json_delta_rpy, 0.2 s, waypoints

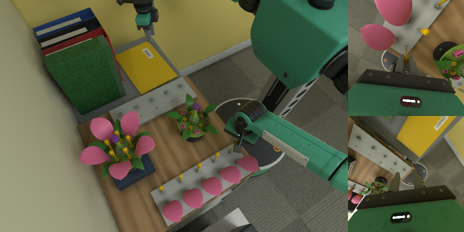R 518 -340 1087, -8 4 -100, -63 -77 2, 34. L 432 173 921, 0 0 -100, 43 -90 0, 13. Base. Camera 799 349 1716, -24 -43 -87, -87 50 -1

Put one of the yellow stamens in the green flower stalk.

{"right": {"position": {"x": -0.4, "y": -0.1, "z": 0.1}}, "left": {"position": {"x": 1.2, "y": -2.6, "z": 51.3}, "rotation": {"roll": 0.0, "pitch": 0.1, "yaw": 4.0}, "grip": 0.00}, "base": {"forward": -0.1, "left": 0.0, "turn_left": 0.0}}
